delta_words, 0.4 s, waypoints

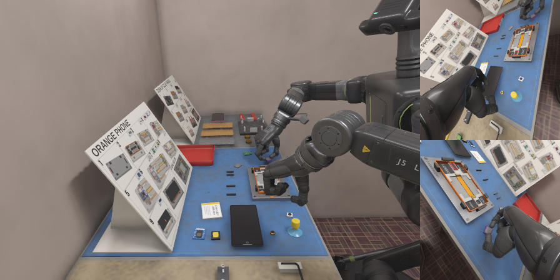R 194 456 919, 0 100 0, -92 0 -38, 8, tips 18 30 107, 18 62 108, 7 44 64, -9 40 58, -21 41 52. L 154 363 521, 0 100 0, 68 0 -74, 14, tips 17 -26 106, 17 -67 108, 6 -44 74, -10 -40 66, -21 -39 59. Base. Camera 470, -2 37 93, 100 5 0

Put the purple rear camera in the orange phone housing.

R left 20 up 24 near 68 tipnear 2 ccw 19 tipright 2 close 8t500506497i501494497m500500499r499501499l500500499 L right 0 tipaway 0 close 1t500500500i500500500m500501500r500500499l499500499 B500499500
